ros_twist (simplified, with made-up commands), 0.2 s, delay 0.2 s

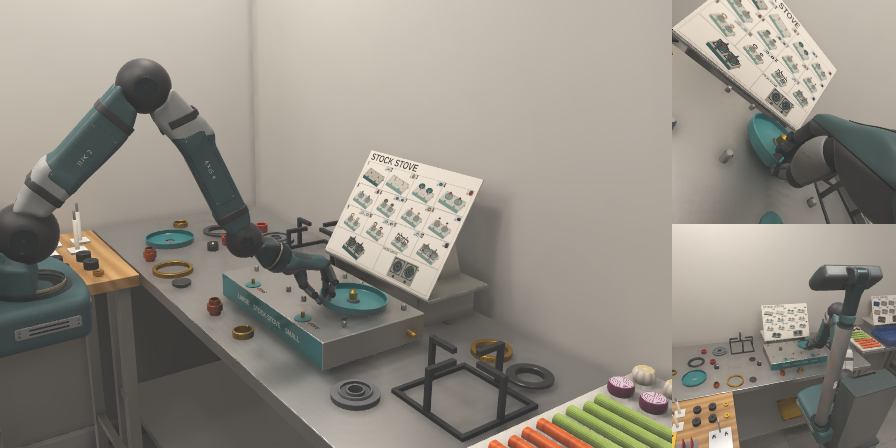R 618 -144 106, 32 -9 -94, 91 -26 33, 0, tips 15 40 124, 24 54 125, 6 54 126. Base. Camera -192 -1277 695, 57 77 -29, 80 -59 1

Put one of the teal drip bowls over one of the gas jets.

twist: {linear: {x: -0.006, y: 0.001, z: -0.025}, angular: {x: 0.00, y: 0.00, z: 0.00}}
gripper: {position: 0.000}
thumb: {thumb_x: 0.000, thumb_y: 0.000, thumb_z: 0.000}
index: {index_x: 0.000, index_y: 0.000, index_z: 0.000}
middle: {middle_x: 0.000, middle_y: 0.000, middle_z: 0.000}
cmd_vel: {linear: {x: 0.000, y: 0.000}, angular: {z: 0.00}}
